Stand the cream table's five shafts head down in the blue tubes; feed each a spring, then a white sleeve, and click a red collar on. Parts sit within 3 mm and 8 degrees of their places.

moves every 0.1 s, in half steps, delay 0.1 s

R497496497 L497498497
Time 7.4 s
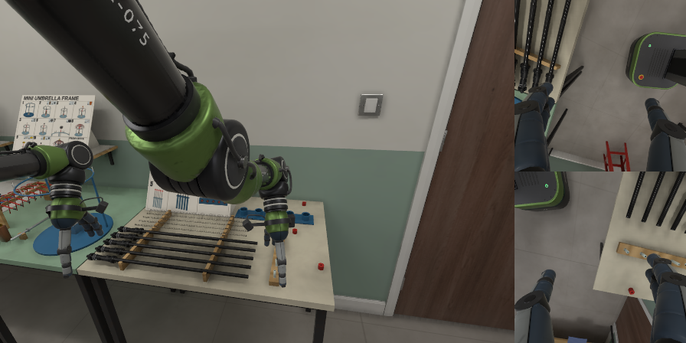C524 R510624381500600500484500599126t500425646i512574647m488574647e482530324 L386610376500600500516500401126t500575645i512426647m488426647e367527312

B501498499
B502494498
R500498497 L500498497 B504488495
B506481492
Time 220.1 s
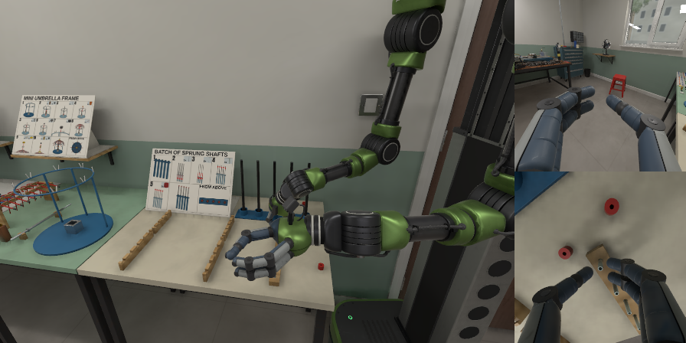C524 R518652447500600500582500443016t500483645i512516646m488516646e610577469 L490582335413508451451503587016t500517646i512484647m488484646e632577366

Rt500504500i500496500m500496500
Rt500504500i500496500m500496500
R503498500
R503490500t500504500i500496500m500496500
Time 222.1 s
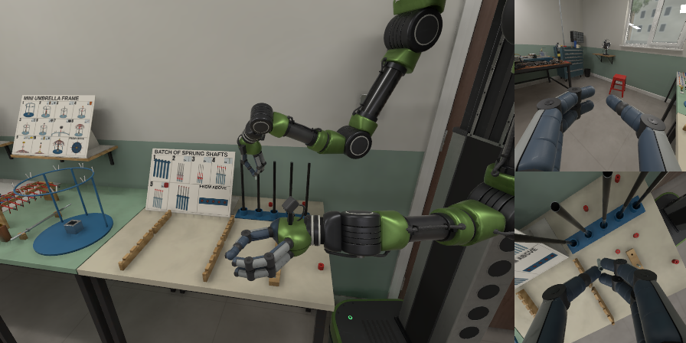C524 R492593470516596522582500443000t500492644i512509646m488504645e576566465 L490582335413508451451503587016t500517646i512484647m488484646e632577366

R447442571516500490500
R454466573511500495500
R462484570507500496500
R474496556
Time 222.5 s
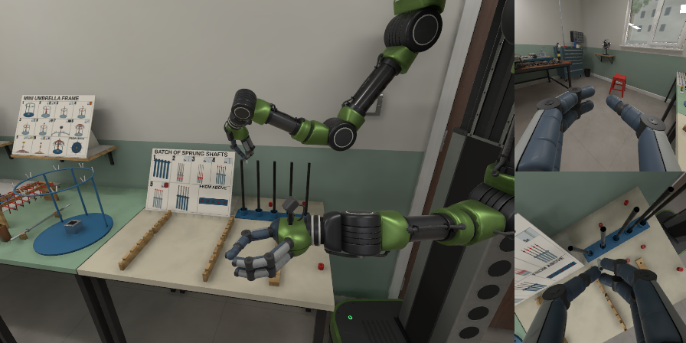C524 R483584482521593530582500443000t500492644i512509646m488504645e567560467 L490582336413508451451503587016t500517646i512484647m488484646e632577366

R484500541
hold
R498500510
hold
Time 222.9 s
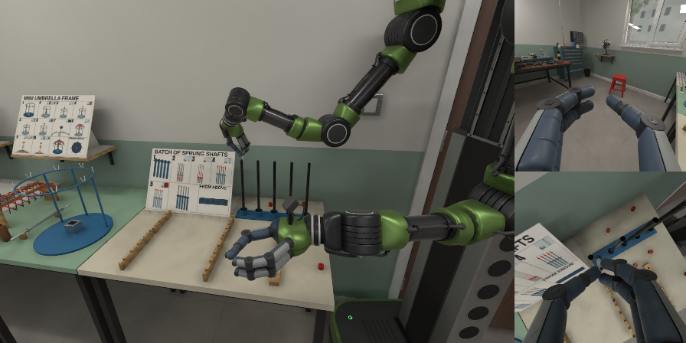C524 R480585488522593531582500443000t500492644i512509646m488504645e565559469 L490582336413508451451503587016t500517646i512484647m488484646e632577366

hold
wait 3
R503500503
R501500504503500500500
R498502507
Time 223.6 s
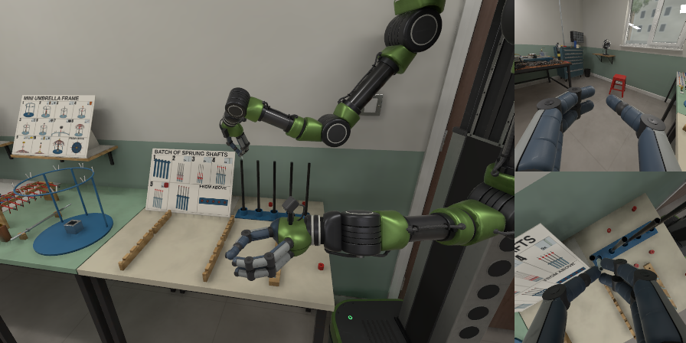C524 R480585489522593531582500443000t500492644i512509646m488504645e565559469 L490582336413508451451503587016t500517646i512484647m488484646e632577366

R497502508504500499500
R494502511504500499500
R496504513504500499500
R496504513506500500500
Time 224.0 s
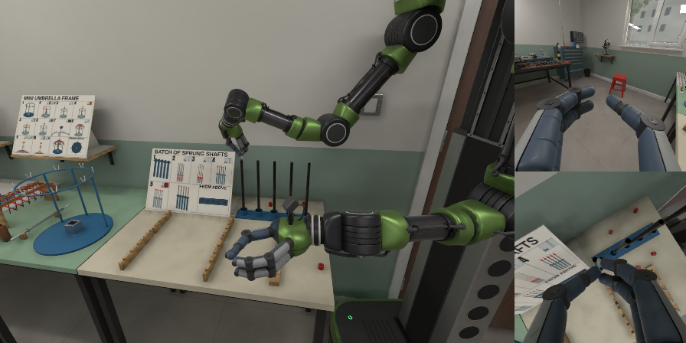C524 R479585490522592533582501443000t500492644i512509646m488504645e564558469 L490582336413508451451503587016t500517646i512484647m488484646e632577366

R497504511
R497504506503500500500
R499506501
R501506499497500500500
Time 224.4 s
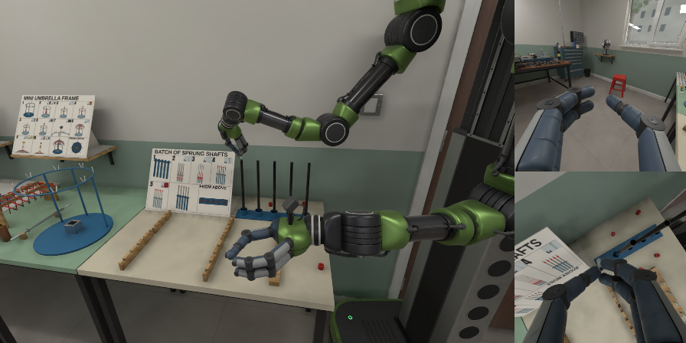C524 R478586492523591535582502443000t500492644i512509646m488504645e564558469 L490582336413508451451503587016t500517646i512484647m488484646e632577366

R501506499491500503500
R504504504480500505500
R505502511470500509500
R507500516463500511500
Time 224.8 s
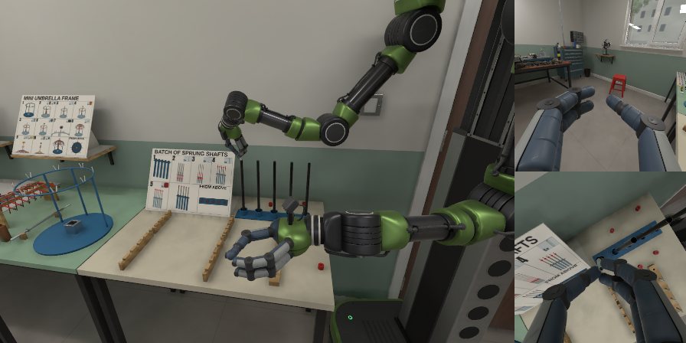C524 R478588492520594527582499443000t500492644i512509646m488504645e565559471 L490582335413508451451503587016t500517646i512484647m488484646e632577366

R505500517460500511500
R507504516465500509500
R505506511472500508500
R504510507480500505500
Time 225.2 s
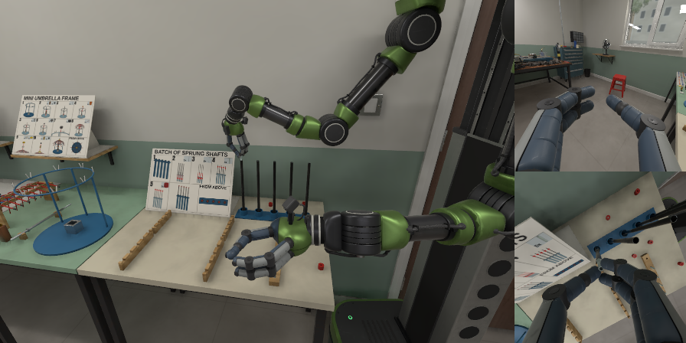C524 R479588494515599507582492444000t500492644i512509646m488504645e567560476 L490582336413508451451503587016t500517646i512484647m488484646e632577366

R503510503
R503512503494500503500
R503514500
R503514500499500501500
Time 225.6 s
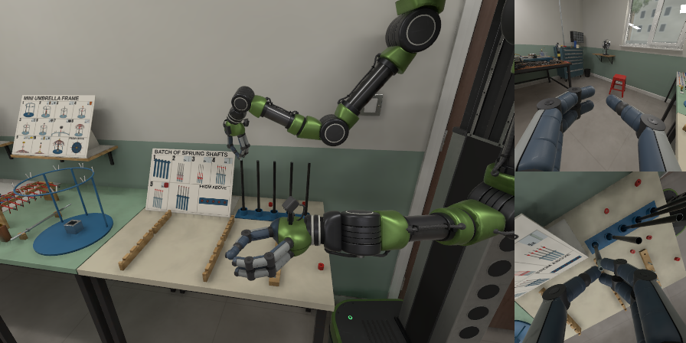C524 R479591494513599502582490444000t500492644i512509646m488504645e568561477 L490582336413508451451503587016t500517646i512484647m488484646e632577366

R503512500
hold
R501504501
hold
